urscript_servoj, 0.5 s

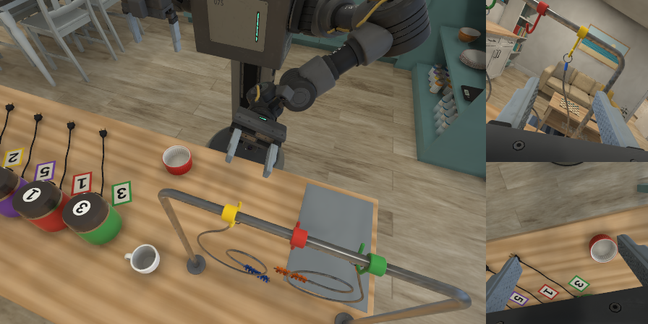R joints 140 14 -103 99 -84 48 172, 444 -106 1175, 0 0 -100, 0 100 0, 110. L joints 119 32 -137 110 10 -79 -45, 722 250 1160, 98 14 15, 9 -95 29, 62. Torso joints 660. Camera 978 323 1522, -56 -19 -81, -34 94 2
servoj([2.4461, 0.2417, -1.7923, 1.7199, -1.4612, 0.8388, 3.0003]) # right
rq_move(0) # right
servoj([2.0800, 0.5599, -2.3851, 1.9146, 0.1703, -1.3771, -0.7867]) # left
rq_move(111) # left
set_torso([0.660])

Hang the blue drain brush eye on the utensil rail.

servoj([2.4464, 0.2420, -1.7918, 1.7209, -1.4612, 0.8382, 3.0011]) # right
servoj([2.1202, 0.5464, -2.4415, 1.9990, 0.1907, -1.4498, -0.7612]) # left
rq_move(98) # left
